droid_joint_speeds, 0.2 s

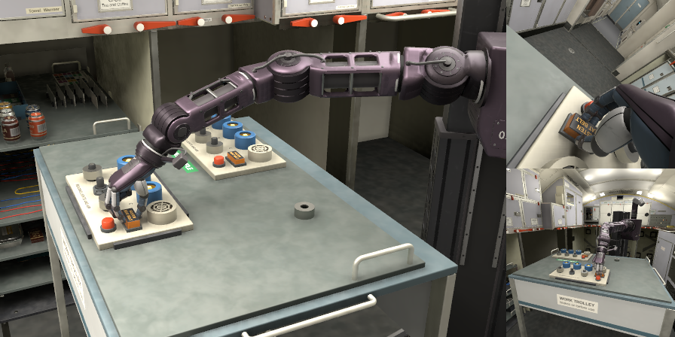R joints 44 91 -65 46 91 -39 20, 306 -759 852, -1 -2 -100, 50 -86 1, 19, tips 13 21 105, 21 52 106, 5 53 105, -8 36 47, -18 35 43. Torso joints 586. Base. Camera 1343 -356 1438, -90 -14 -41, -15 99 0

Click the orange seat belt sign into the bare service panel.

[0.02, -0.08, 0.04, -0.20, 0.18, -0.07, -0.23, 0.95, 0.000, 0.000, 0.000, 0.000, 0.000, 0.000, 0.000, 0.000, 0.000, 0.000, 0.000, 0.000, 0.000, 0.000, 0.000, 0.000, 0.000, 0.000, 0.00]
